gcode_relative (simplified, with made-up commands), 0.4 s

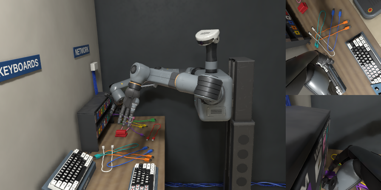R 678 -254 108, 46 -14 -88, -27 -96 1, 12, tips 28 24 121, 25 62 125, 6 44 75, -13 40 67. L 468 362 292, 14 79 -60, -36 61 71, 96, tips 17 13 122, 29 -106 123, 6 -107 125, -18 -107 121. Base. Camera 290 1436 674, 10 -96 -25, -99 -9 -5

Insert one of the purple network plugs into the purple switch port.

T1 G91 G1 X-0.1 Y0.9 Z-0.2 A0.0 B0.0 C0.0 S21.0
T1 M100 (thumb) -9.1 6.2 2.7
T1 M100 (index) -0.1 1.2 0.0
T2 G91 G1 X-0.1 Y0.3 Z-0.2
